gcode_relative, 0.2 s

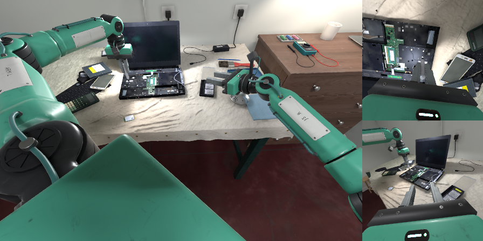R 609 333 189, -1 97 -26, 100 0 0, 40. L 471 755 106, 2 -1 -100, -70 72 -2, 12. Camera 112 55 575, 48 44 -76, 67 -74 0

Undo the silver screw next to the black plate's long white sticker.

T2 G91 G1 X0.9 Y-0.9 Z0.5 A-0.1 B0.4 C19.9 S0.4
